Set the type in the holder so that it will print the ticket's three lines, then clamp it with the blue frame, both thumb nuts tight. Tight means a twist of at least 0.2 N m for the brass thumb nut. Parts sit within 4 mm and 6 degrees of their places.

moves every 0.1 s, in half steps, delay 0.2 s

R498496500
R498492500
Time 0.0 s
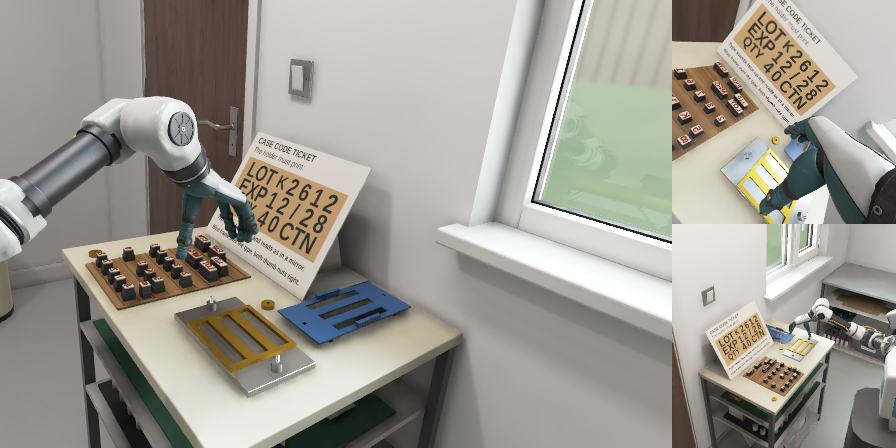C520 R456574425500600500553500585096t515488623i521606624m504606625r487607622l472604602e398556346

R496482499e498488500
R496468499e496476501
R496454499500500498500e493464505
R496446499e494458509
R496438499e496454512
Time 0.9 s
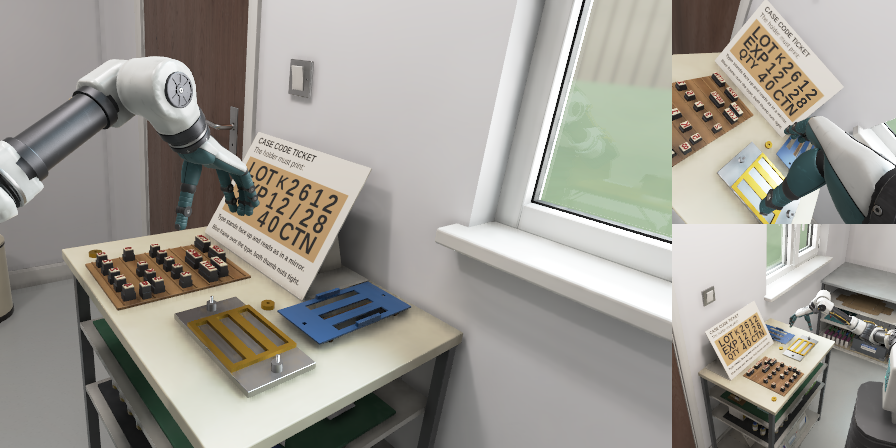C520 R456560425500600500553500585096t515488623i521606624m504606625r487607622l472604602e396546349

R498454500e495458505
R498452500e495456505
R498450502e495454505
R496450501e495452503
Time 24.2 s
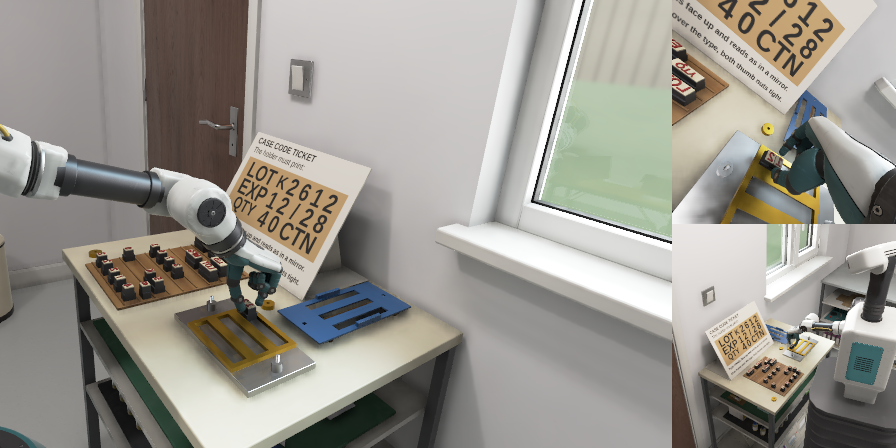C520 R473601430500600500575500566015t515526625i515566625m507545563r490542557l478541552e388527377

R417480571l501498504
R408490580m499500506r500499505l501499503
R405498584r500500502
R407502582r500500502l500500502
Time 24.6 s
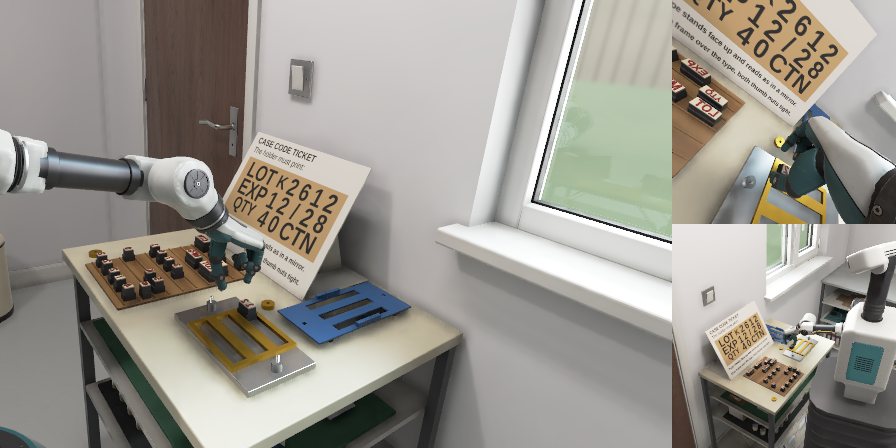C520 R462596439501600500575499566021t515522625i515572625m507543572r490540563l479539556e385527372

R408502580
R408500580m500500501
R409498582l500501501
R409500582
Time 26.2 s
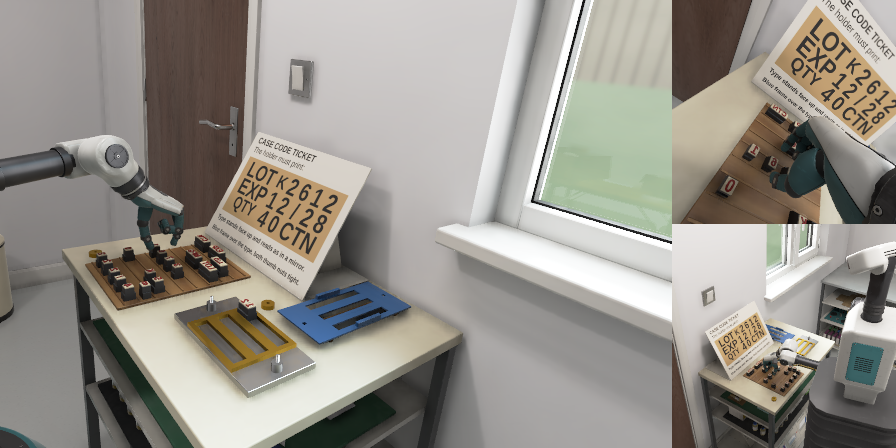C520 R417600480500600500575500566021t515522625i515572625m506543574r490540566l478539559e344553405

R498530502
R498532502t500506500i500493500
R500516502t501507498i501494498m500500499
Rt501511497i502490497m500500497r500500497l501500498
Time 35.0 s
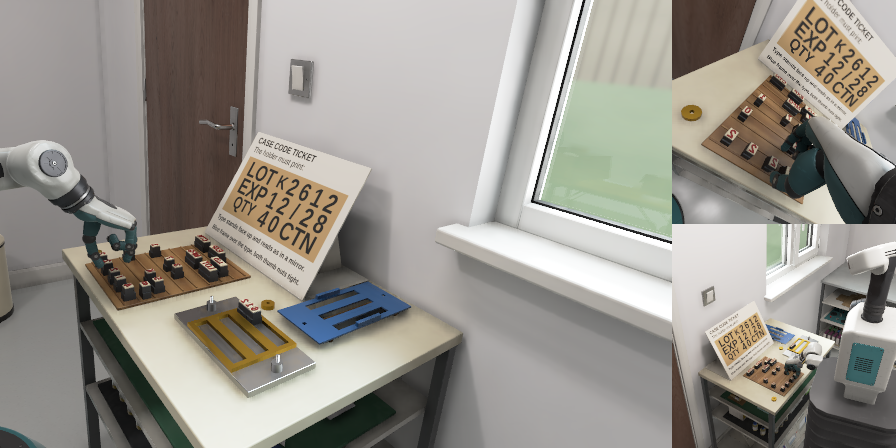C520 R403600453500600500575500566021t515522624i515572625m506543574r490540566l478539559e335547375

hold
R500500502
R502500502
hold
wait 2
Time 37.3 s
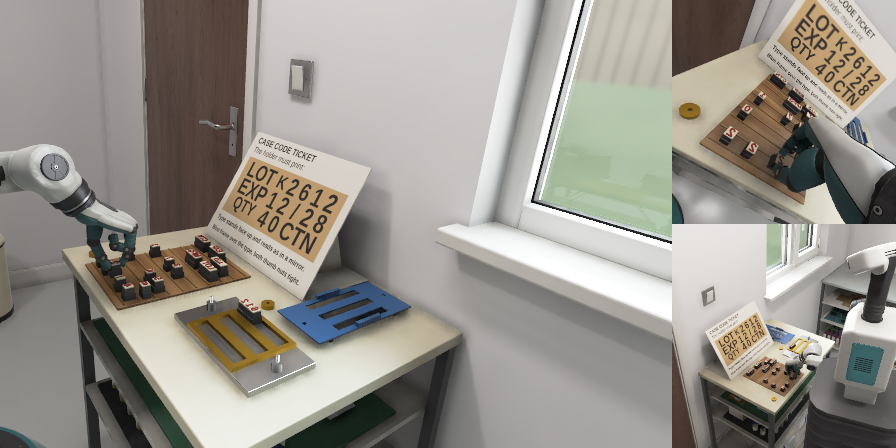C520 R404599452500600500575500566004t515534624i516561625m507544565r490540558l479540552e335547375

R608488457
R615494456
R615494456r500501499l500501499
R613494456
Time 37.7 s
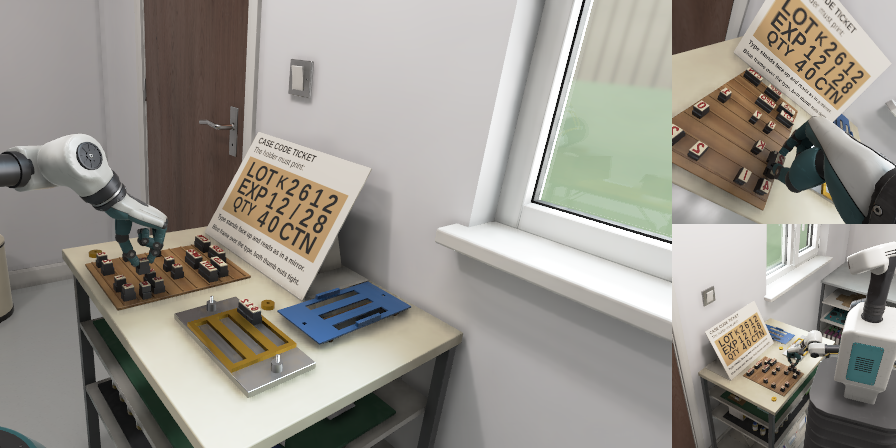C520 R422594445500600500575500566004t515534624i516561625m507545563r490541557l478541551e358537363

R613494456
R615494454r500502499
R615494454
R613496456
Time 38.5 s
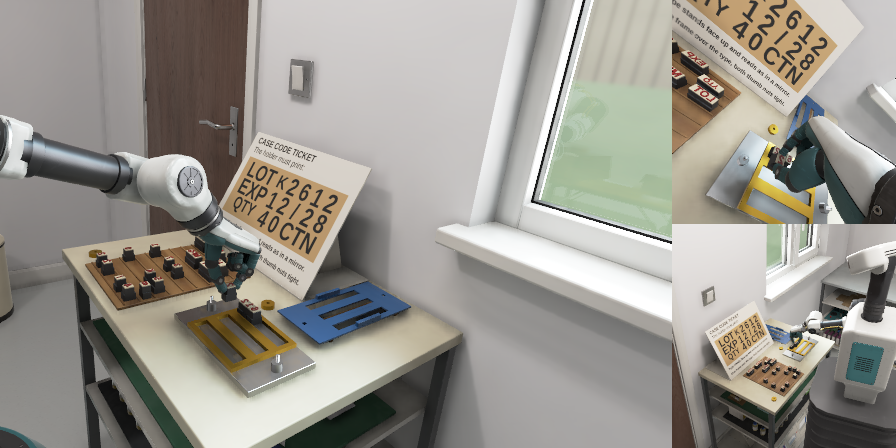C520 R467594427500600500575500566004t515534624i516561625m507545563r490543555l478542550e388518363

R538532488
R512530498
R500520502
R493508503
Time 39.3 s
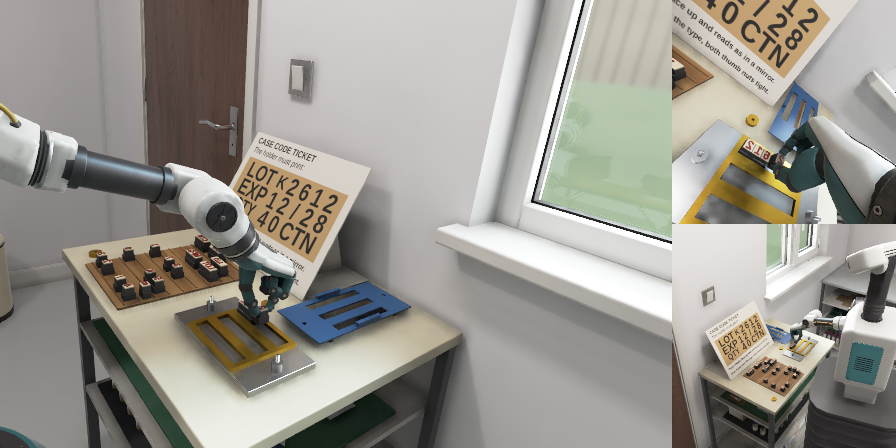C520 R479600422500600500575500566004t515534624i516561625m507545563r490543555l478542550e392523376

hold
R496494501
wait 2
R496496499
hold
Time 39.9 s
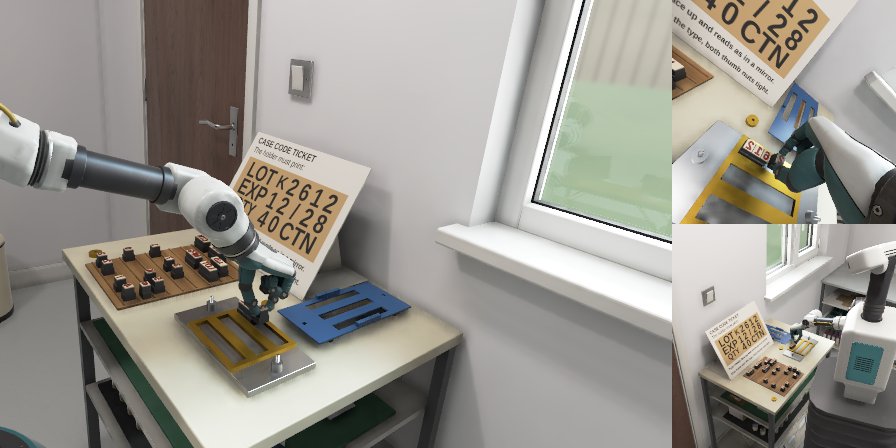C520 R479600423500600500575500566004t515534624i516561625m507545563r490543555l478542550e392523376

hold
R495498503
R495500505
R495504505
R495506503
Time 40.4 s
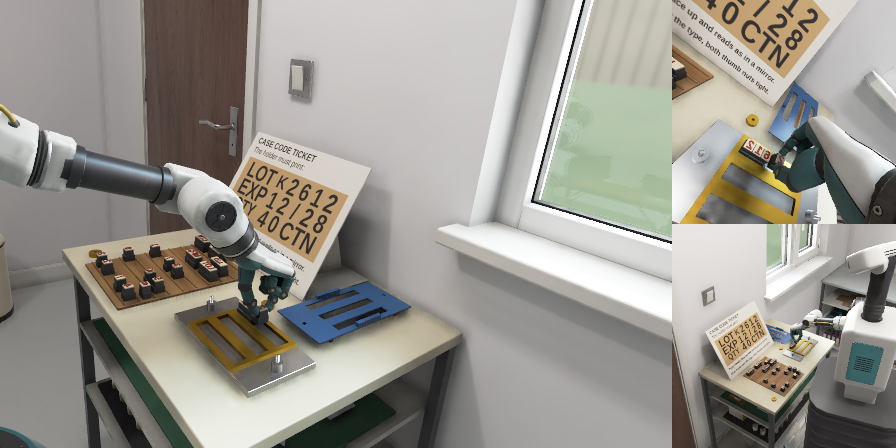C520 R479600423500600500575500566004t515534624i516561625m507545563r490543555l478542550e392523376

R496508501
R498508502
R498506502
R495506503
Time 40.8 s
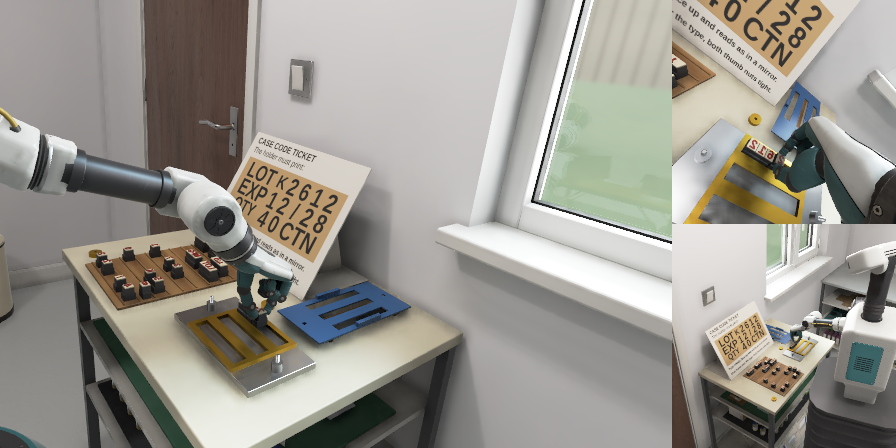C520 R478602423500600500575500566004t515534624i516561625m507545563r490543555l478542550e392525377

hold
R495500503
hold
hold
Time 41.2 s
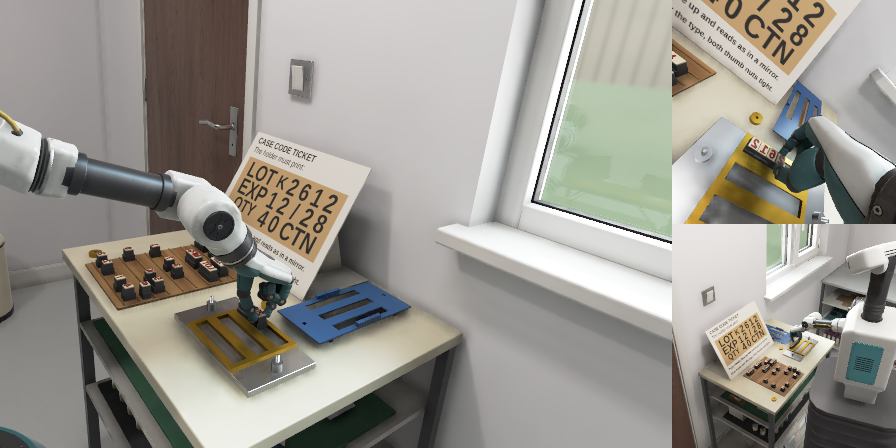C520 R478604423500600500575500566004t515534624i516560624m507545563r490543555l478542550e391526379

Rt501509498i502491498
R496496501t500503499i500497499
Rt500499500i500501500
R496492501t500497500i499503500
R498480502t500495500i500505500
R493466505t500490500i500509500m500498503r500498504l500499503
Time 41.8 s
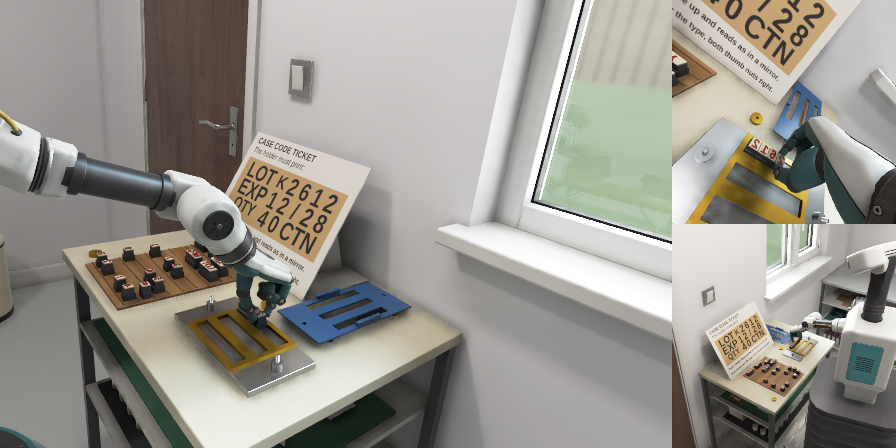C520 R478604423500600500575500566006t515533624i515561625m507545563r490543555l478542550e391525378

R471460515t500492500m500497505
R442462531m500499509r500498507l501498506
R416476545l500499503
R404488551t500499501m499501506r500500503
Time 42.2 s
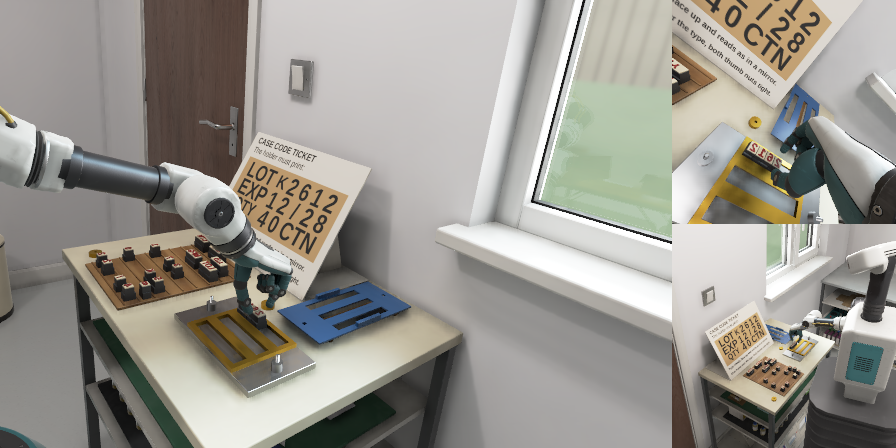C520 R477599424500600500575500566017t515524624i515570625m507543566r490542558l478541553e391523374

R400498554r500500502l500500502
R402500555r500500502
R399502556
R400502554i499500501r500500502l500500502
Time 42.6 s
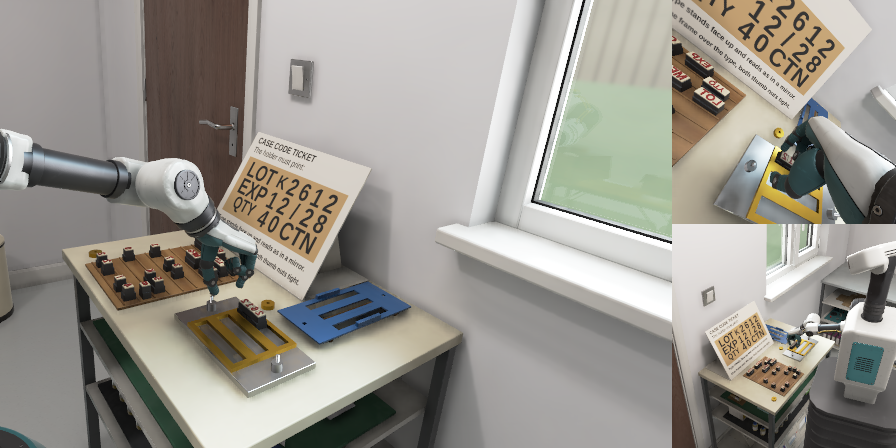C520 R460596433501600500575500566021t515522624i516571625m506543574r490541563l478540556e384524366

R399500556
R400500554r500499501
R404500553i500499500l501500501
R411500550500502502500
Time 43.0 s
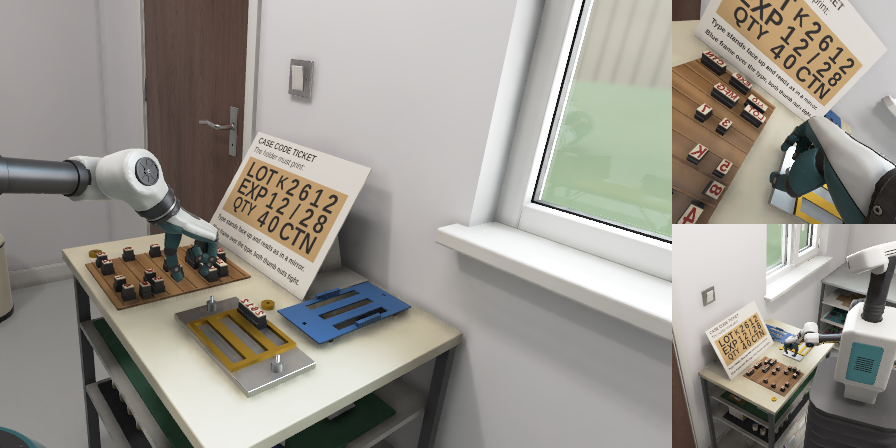C520 R441597443501600500575500566021t515522625i515572626m506543574r490541565l478540559e373532366

R426502543
R442504535
R464510522
R480512511
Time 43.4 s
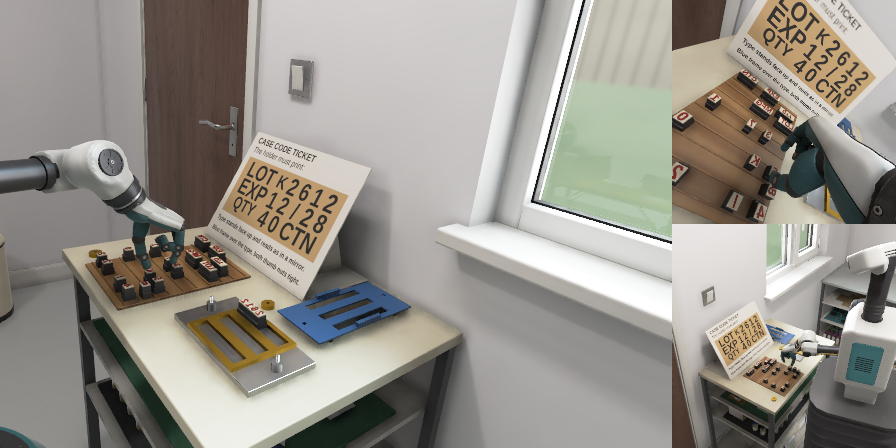C520 R424597453500600500576500565021t515522625i515572626m506543574r490540566l479540560e358543373

R493510505
hold
hold
hold
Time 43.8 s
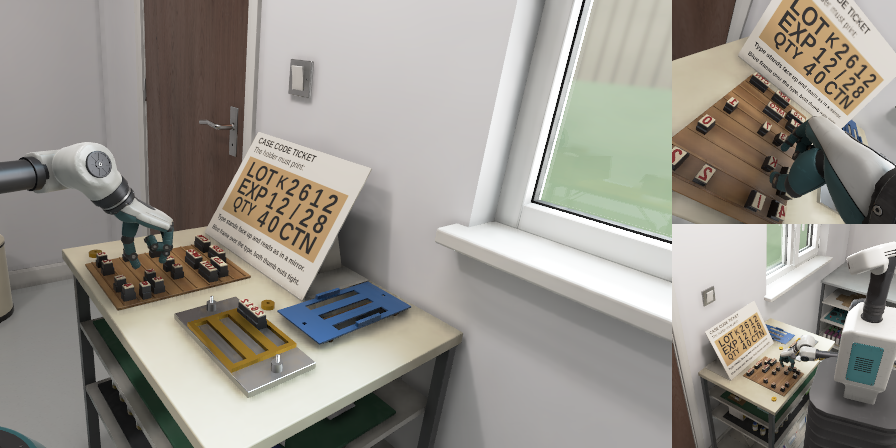C520 R419599455500600500576500565021t515522625i515572626m506543574r490540566l479540560e351546377

hold
hold
hold
R502498500
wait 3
R497516504500500498500t500507500i500493500
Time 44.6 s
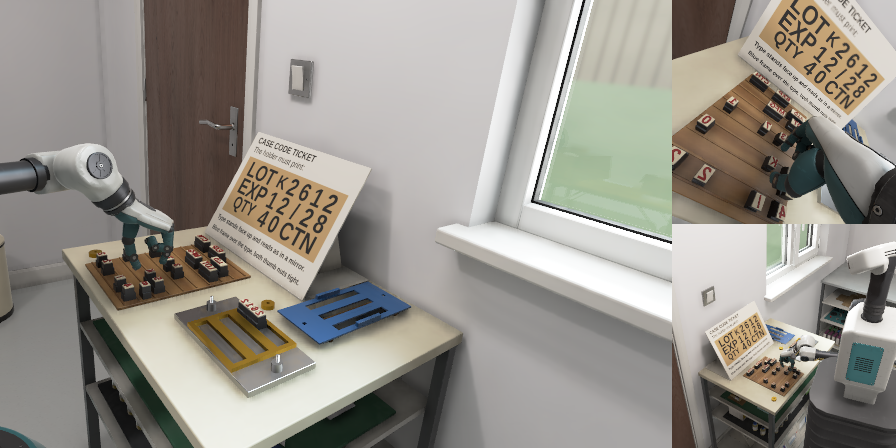C520 R419600455500600500576500565021t515522625i515572626m506543574r490540566l479540560e352546377

R497532506t500504499i500495499
R495532505t501508498i501492498m500500499r500500499l500500499
R497516504t500505500i500494500m500501500r499500500l500499500
Rt500503501i500497501
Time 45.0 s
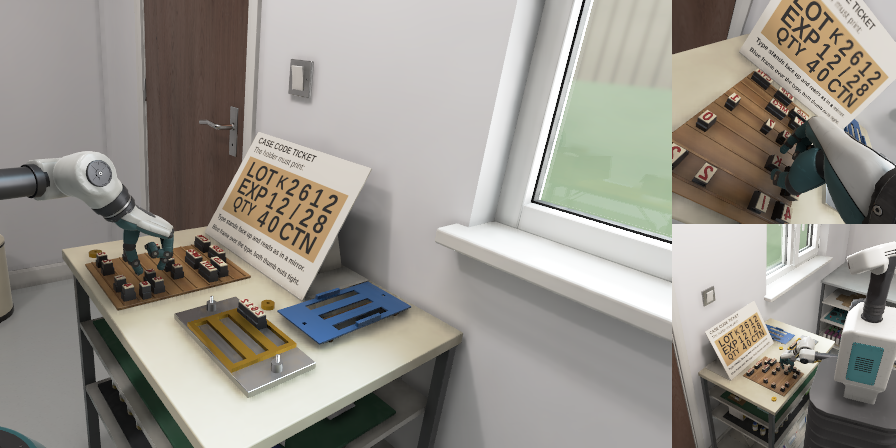C520 R419604456500600500576500565014t515526624i515567625m506543574r490540566l479540560e350547378

R500500500t500501501i500498501m500500501r500500501
Rt500504500i500496500
Rt500505499i500494499
Rt501510497i501489497m500500497r500501498l500501498
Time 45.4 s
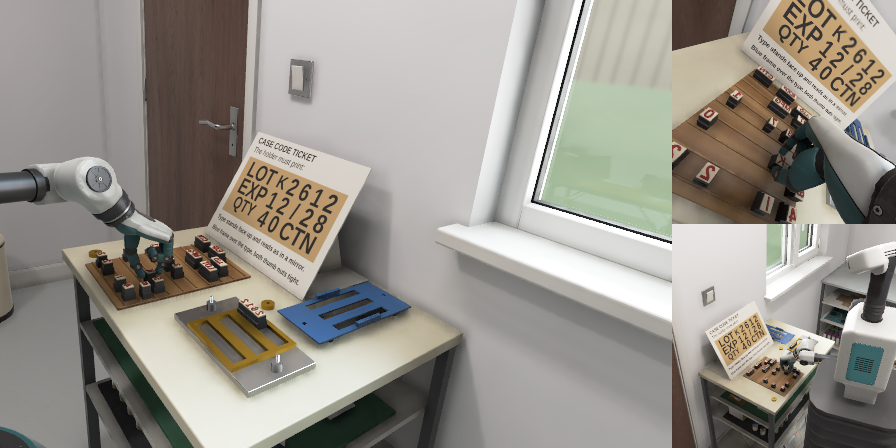C520 R419605456500600500576500565008t515530625i516563626m506544574r490540566l479539560e349547379

Rt501514495i502485494r500500497l501500497
Rm500500497
R500490502t501514495i502486495m500500497r500500497l501501497
R500476502t501515496i502487496m500500497r500500497l501501497
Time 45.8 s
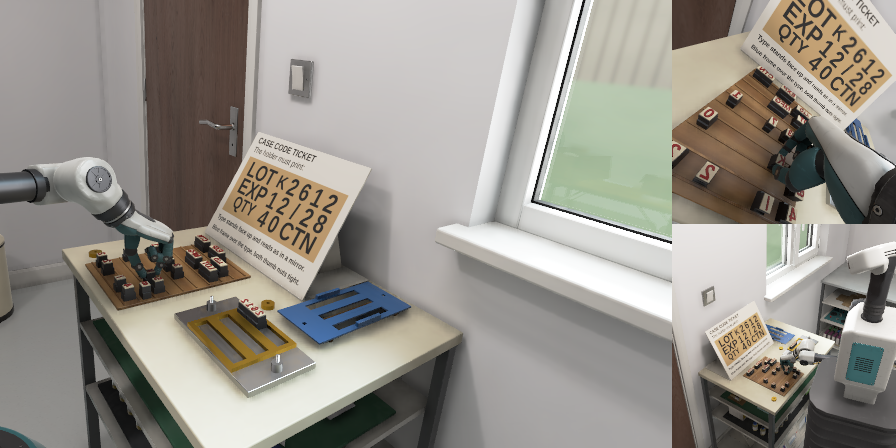C520 R419605456500600500576500565004t515533624i516559625m506544572r490540564l479539558e349547379

R509456497m500500497
R525440486m500500497r500500497l500500498
R551444472
R574466457t501513496m500500497r500501497l500500498
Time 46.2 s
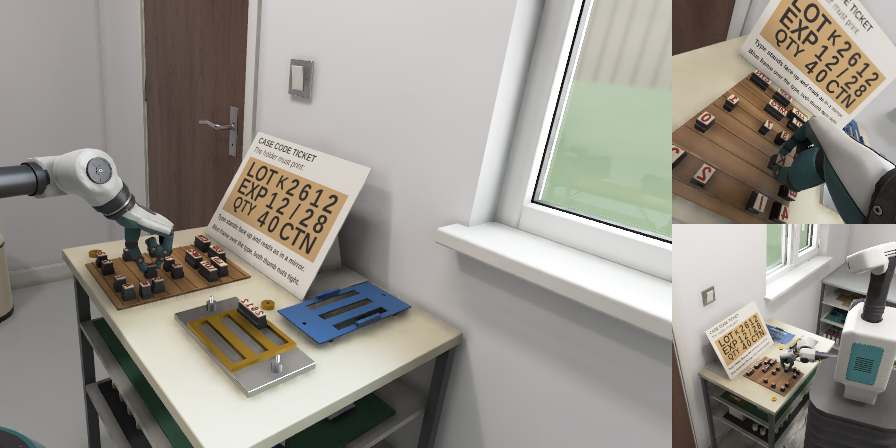C520 R420600455501600500576500565004t515533624i516560625m506544569r490540561l479540554e351546377

R590488448
R597494443500498500500t501512496i502487495m500500497r500501498l500501498
R598494445i502488496m500500497
R596494445m500501498r499501499
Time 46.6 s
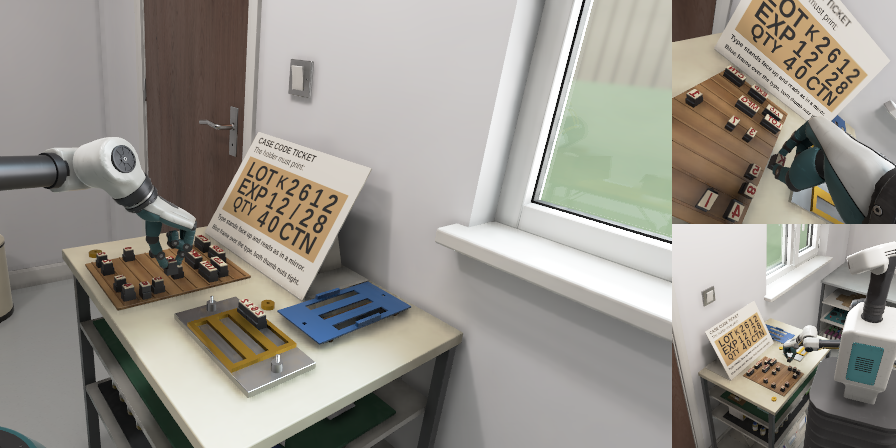C520 R435595446500600500575500566004t515533624i516560625m506544566r490541558l479540552e367536367

R596494445t502514496i502487496l500501499
R597494443m500501499r499501499
R597494443i502486495r500501499
R597494443r500502499
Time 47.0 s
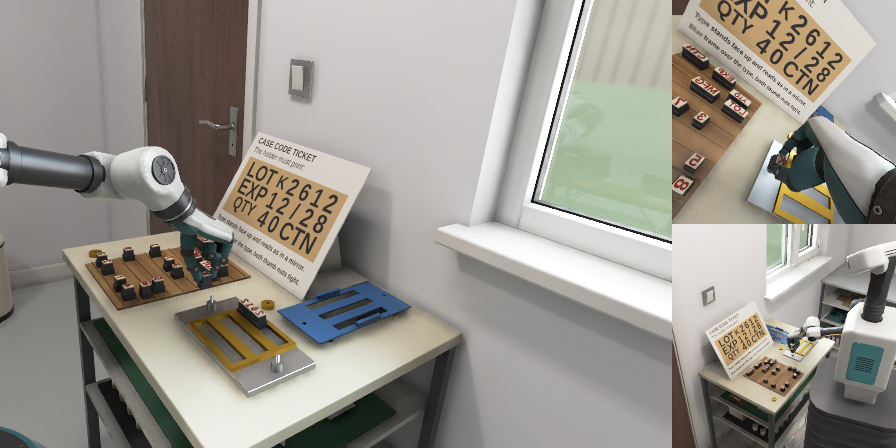C520 R454594435500600500575500566004t515533624i516560625m506545563r490542557l478541551e382523363

R596494445t501512496i502487495
R590496448
R574506457
R551520472t502514496
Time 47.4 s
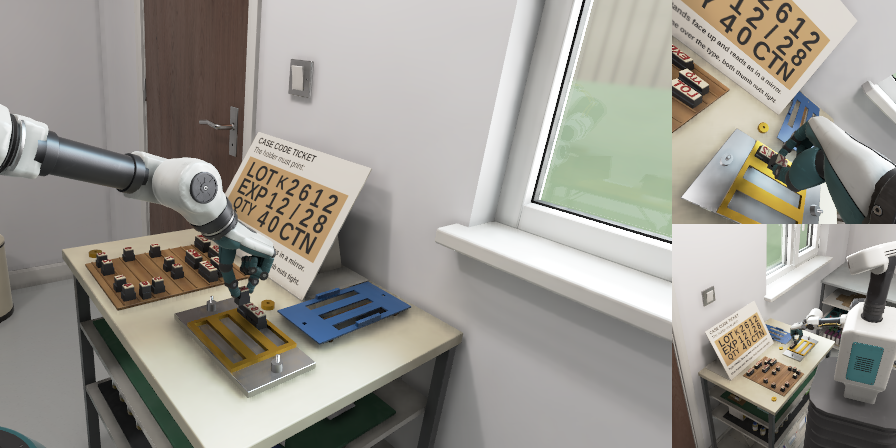C520 R472594424500600500575500566005t515533624i516560625m506545562r490543556l478542551e390518366

R524530488
R506528499
R495518503
R495506503
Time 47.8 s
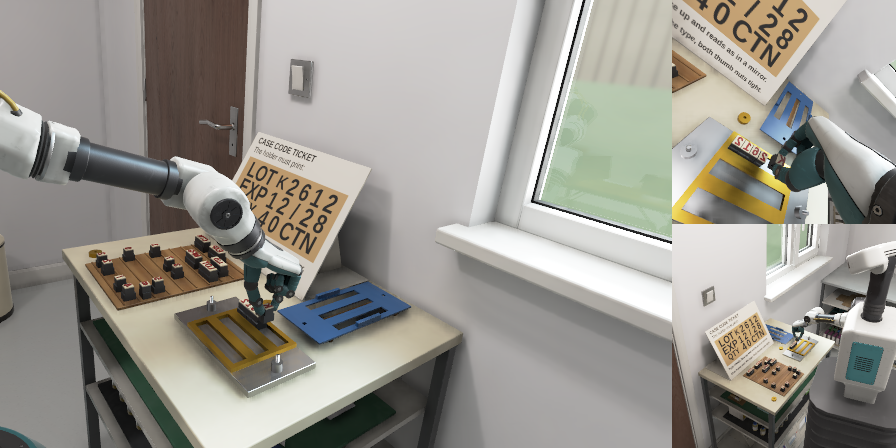C520 R482598419500600501575500566005t515533624i516560625m506545562r490543556l478542551e394520375

hold
hold
hold
hold
hold
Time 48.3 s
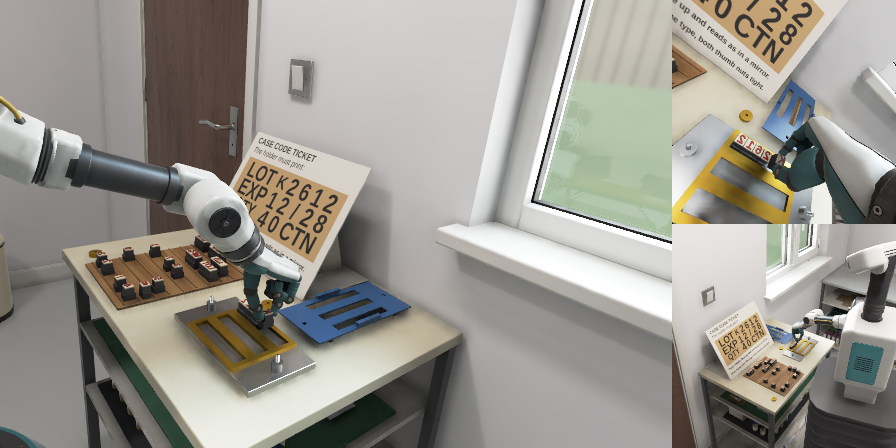C520 R482600419500600500575500566005t515533624i516560625m506545562r490543556l478542551e393522377

R496494499
R494494499
hold
hold
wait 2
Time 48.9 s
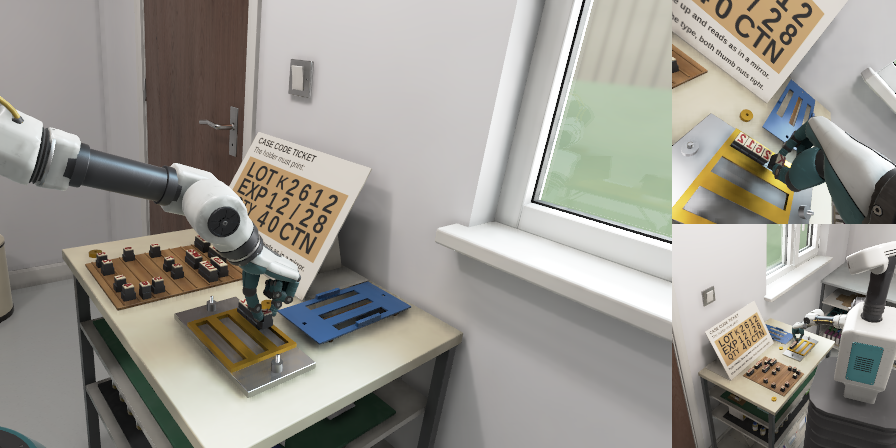C520 R481600419500600500575500566005t515533624i516560625m506545562r490543556l478542551e393522376

R497498506
R499502508
R497506508
R497508504
R495508503
R498508502
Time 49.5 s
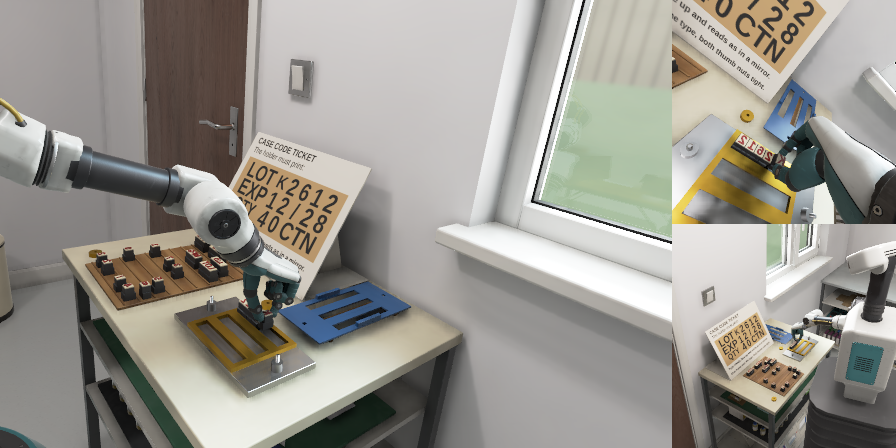C520 R481601420500600500575500566005t515533624i516560625m506545562r490543556l478542551e393523378

R495506503
R495506503
R495506503
hold
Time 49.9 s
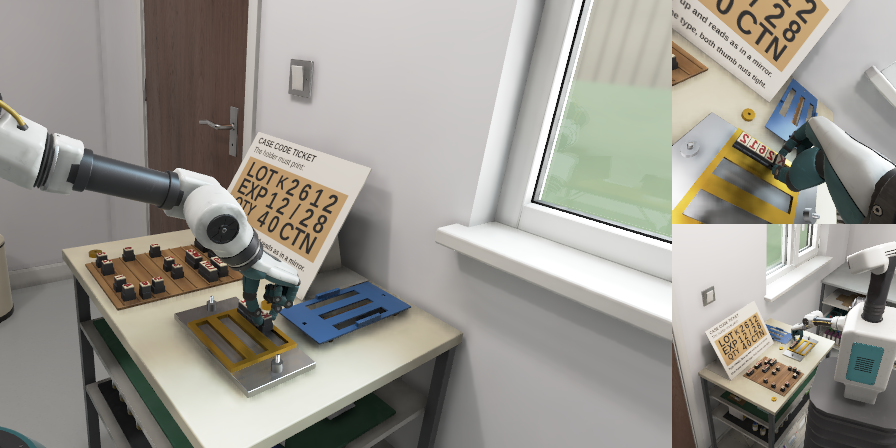C520 R481603420500600500575500566005t515533624i516559625m506545562r490543556l478542551e393524380

hold
Rt501512496i502490497
R498494502t500504499i500496499
R498492502t500499500i500501500
R498488502t500497500i500503500
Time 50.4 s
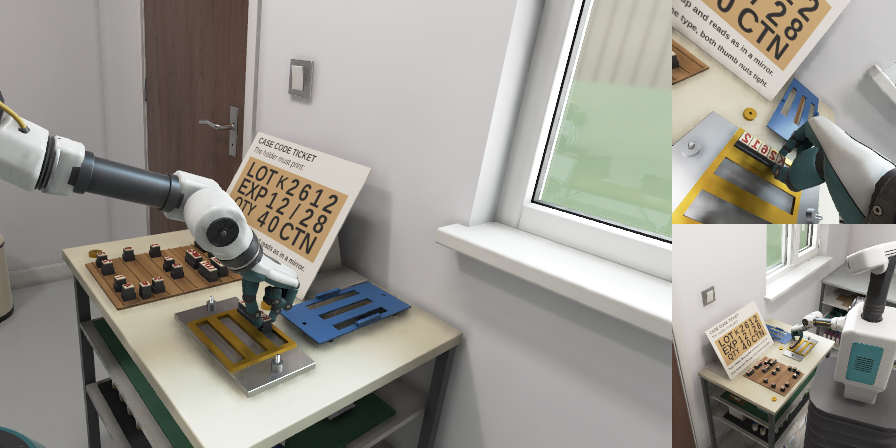C520 R481604420500600500575500566005t515533624i516559625m506545562r490543556l478542551e393525380

R495478503t500495500i500505500
R493466507t500484500i499516500m500500502r500499502l500499501
R482462525500512502500t500477500i499524500m500498507r500498506l500498505
R468466545500524502500m500499506r500498504l500498504
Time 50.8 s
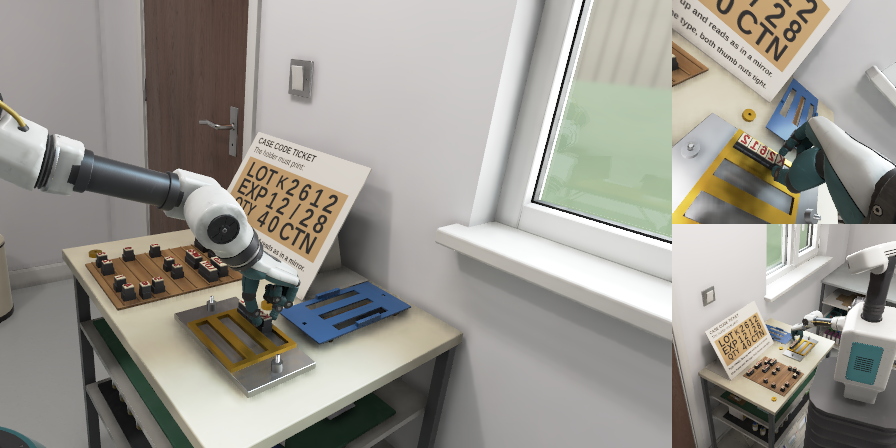C520 R481602421500600500575500566010t515529624i516563625m506545562r490543556l478542551e393524379

R457476564500538500500m500500506r500498506l501499506
R454488571500550500500m500500506r500499505
R453496575500560500500r500499505l501500504
R457498574500566498500r500500502
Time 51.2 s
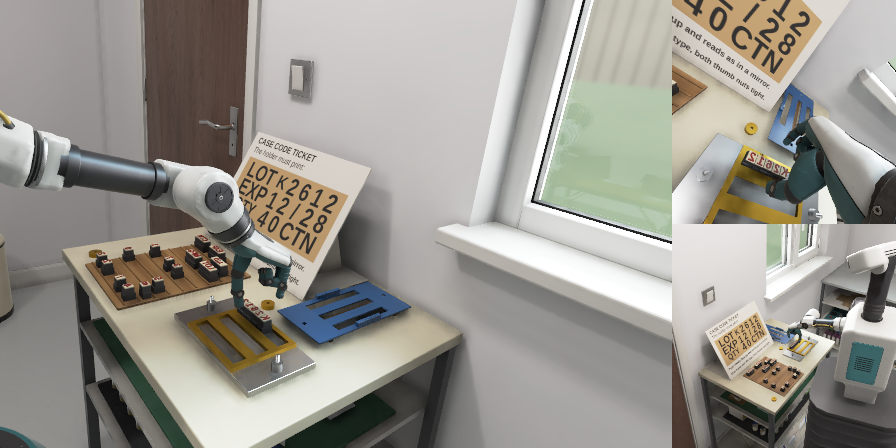C520 R477597427500600500583500556042t515508625i515586625m506544569r490541561l478539555e390525375

R458498572500568498500r500500501
R460500568500568498500
R461500566500568500500
R459500564500568500500
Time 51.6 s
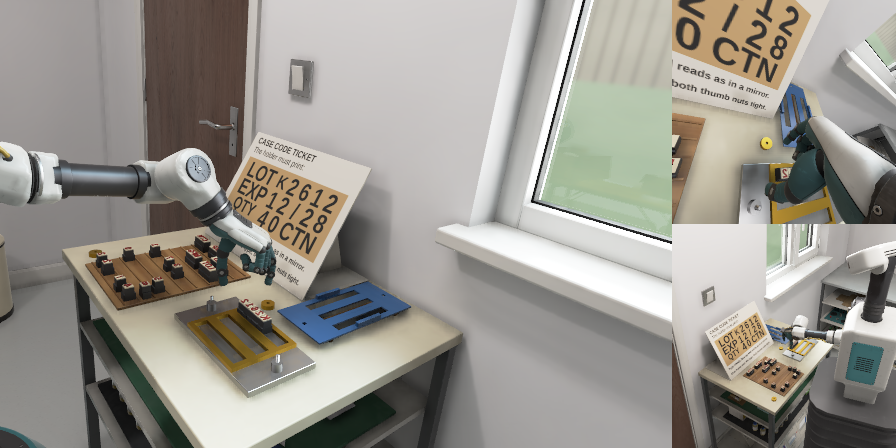C520 R468596441500600500599500517044t515506624i515586625m506544574r490540565l479539559e381538387

R459498566498568500500
R456500568498566500500
R456500572500566502500
R456502572500562502500
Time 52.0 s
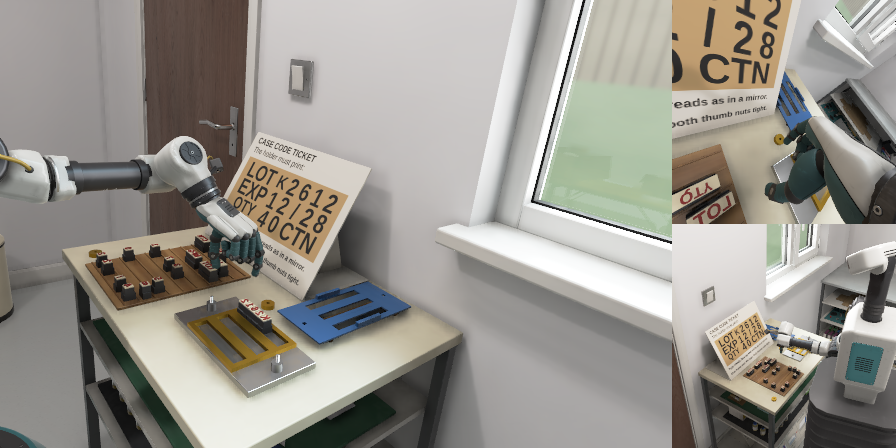C520 R461597454501600501596500472044t515506624i515586625m506544574r490540566l479539559e374545408

R456500572500556500500
R459502564498544500500
R468504549498532500500
R479508529500518500500
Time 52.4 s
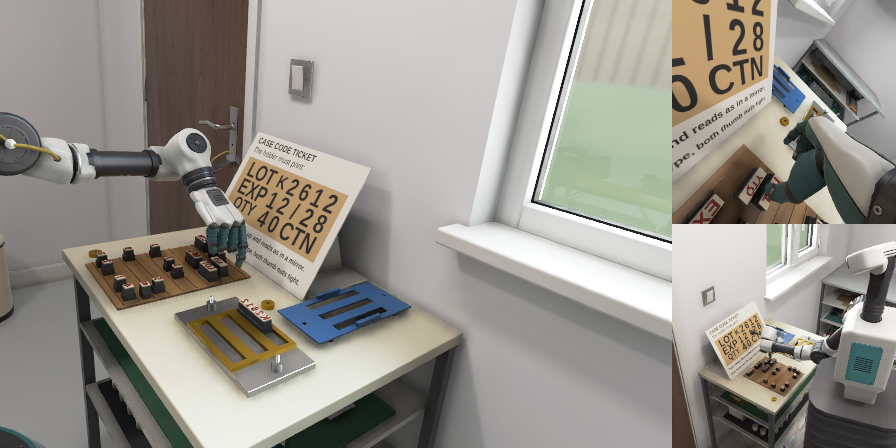C520 R453597467500600500577500436044t515506624i515586625m506544574r490540566l479539559e371542431

R488510512500508500500
hold
hold
hold
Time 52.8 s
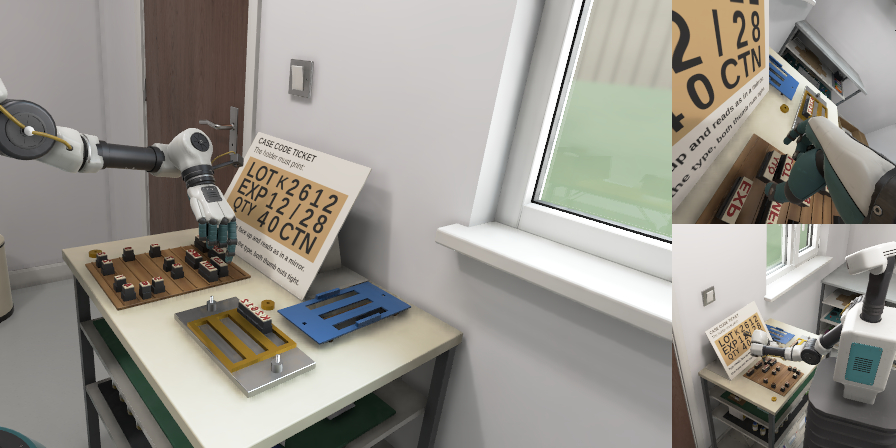C520 R448599474500600500566500425044t515506624i515586625m506544574r490540566l479539559e371539441

R496514499t500504500i500495500
R496530499500502500500t500511500i500488500
R496530499t500511500
R498514500t500509500i500495500
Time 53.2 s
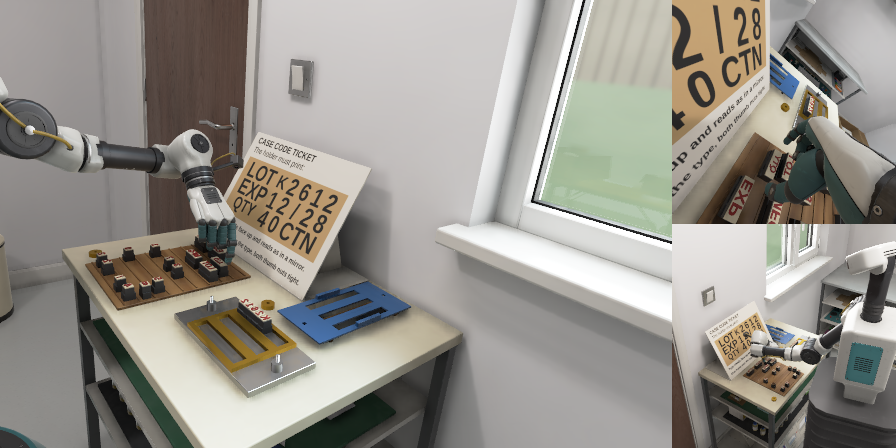C520 R448600475500600500566500425043t515507624i515586625m506544574r490540566l479539559e371538442

Rt500502500i500498500
Ri501495500
Rt500506499i501489498m500500497r500500498l500500498
Rt501512498i502485497r500500497
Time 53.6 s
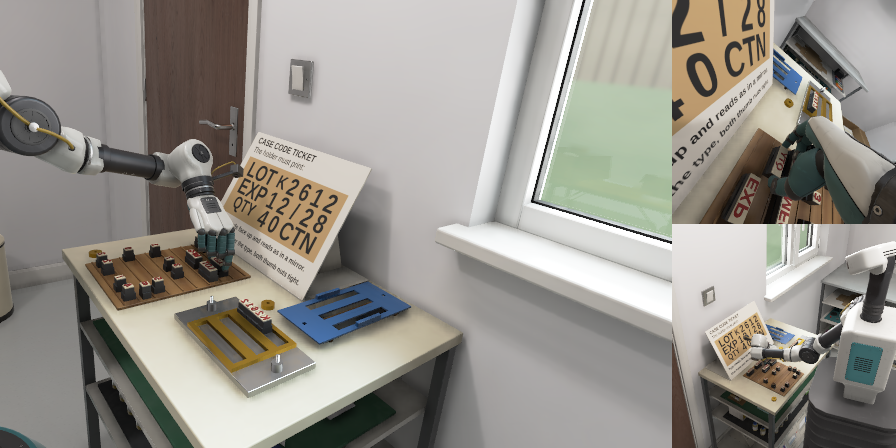C520 R448605475500600500565500424029t515516625i515577625m506544574r490540566l479539559e371537443

Rt501513498m500500497l501500497
Rt501516498i501486498m500500497r500500497
Rm500500497r500500497l501501498
R498490500m500500497l500500498
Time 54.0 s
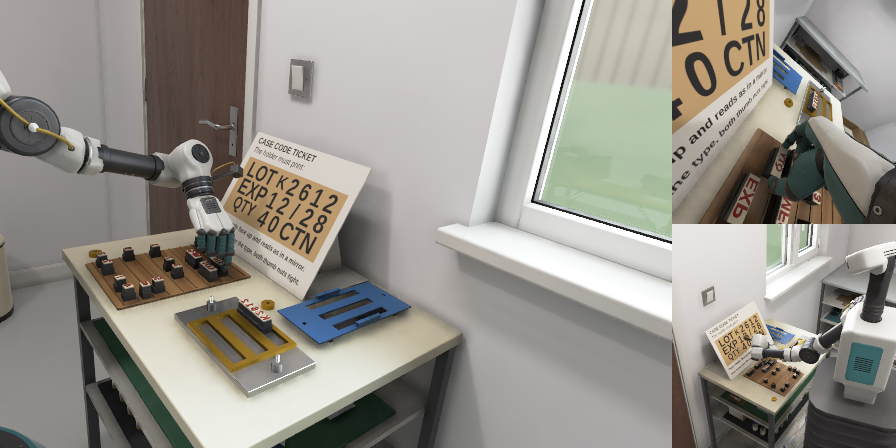C520 R448605475500600500565500424028t515516624i515574625m506544571r490540563l479539557e371537443

R498482500t501514498m500500497r500500497l500500498
R498468500t501511498i502488498m500500497l500500498
R498456500t501509499i502490499m500500497r500501497l500501498
R496452499500496500500t500507499i501492499m500500497l500501498
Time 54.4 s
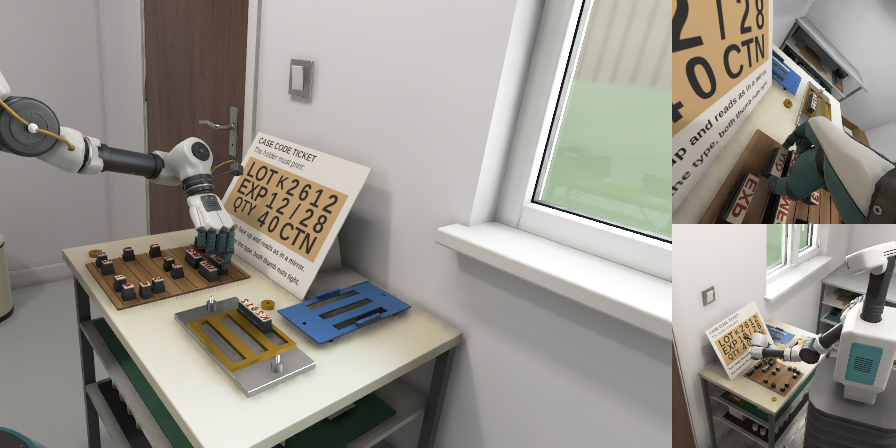C520 R448603475500600500565500424028t515516625i514574625m506544567r490540560l479540554e371538443

R496456499500492500500m500501498
R488468496500478502500t500507499i500493498r500501499l500501499
R479476490500458500500t501506499i501493499m500501501r499502500
R468486487500440500500t500506499i501494499
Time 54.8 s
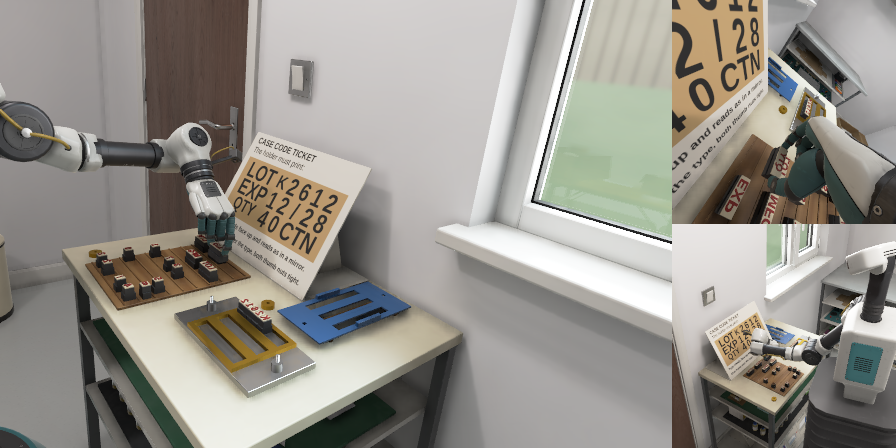C520 R448596475500600500568500426029t515516624i515574626m506544563r490541557l479541552e370539440

R466492486500432500500t500511499i501490499m500500501
R467496489500430500500t501515498i502486497r500500499
R471496489500428500500m500500499r500500499
R471498489500428500500i502485497
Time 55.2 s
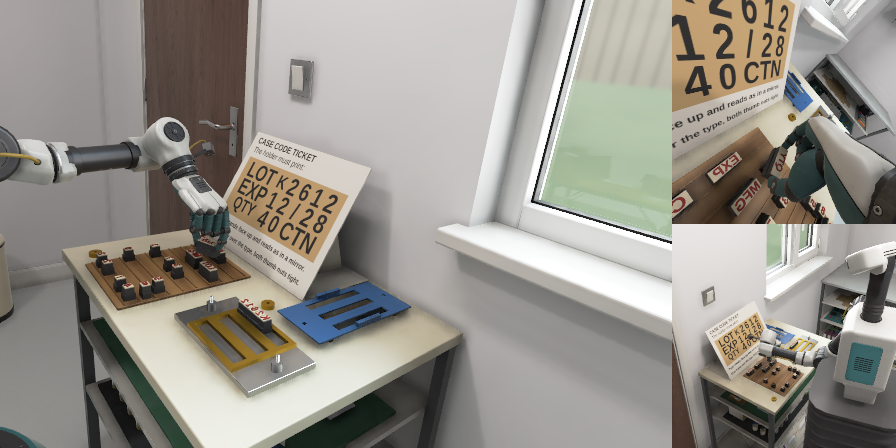C520 R443594472500600500591500458029t515516624i515574625m506545564r490543557l478542552e363547429

R473496490500428500500t501514498i501487497r500501499
R473498490502430500500i501486497m500500499l500500499
R475496490502430500500
R475498490502428500500
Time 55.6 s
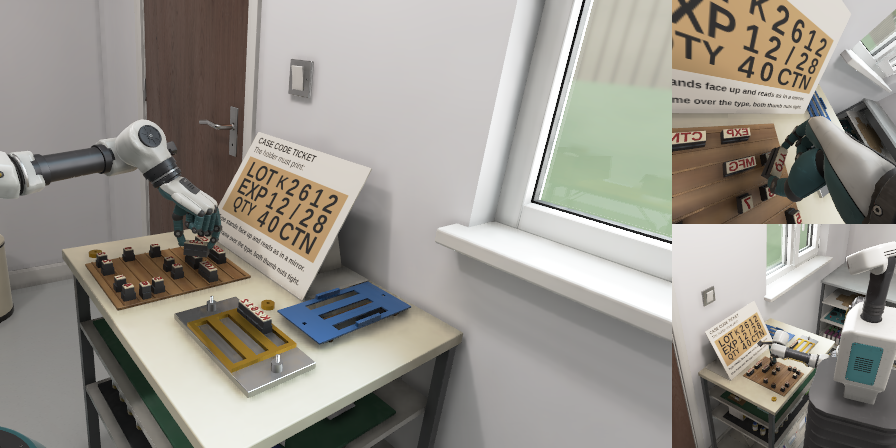C520 R438594470500600499600500504029t515516624i515574625m506545563r490543557l478542551e357551413

R477496492500428500500
R477498490500428500500
R477498492500430500500
R477498492500430500500t501513498i501487498
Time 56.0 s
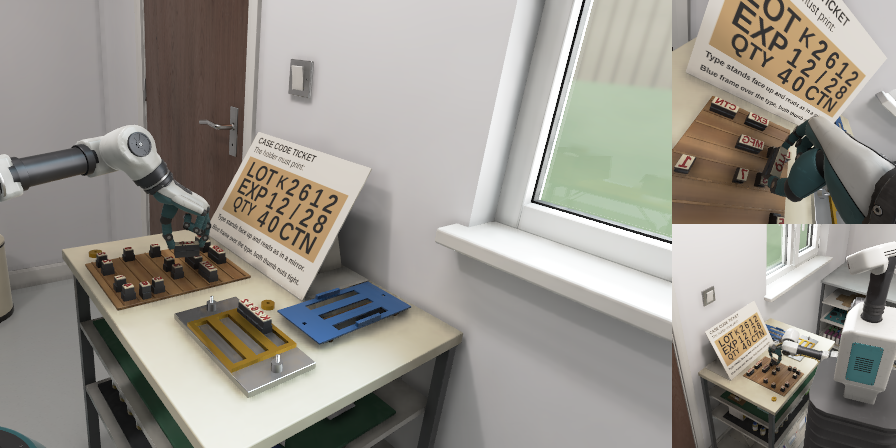C520 R433594468500600500587500550029t515516624i515573625m506545563r490543556l478542551e358550398

R477496492502428502500
R477498490502428502500
R477498490500428502500t501512499i502488498
R477498492500428500500t501511499i502489498
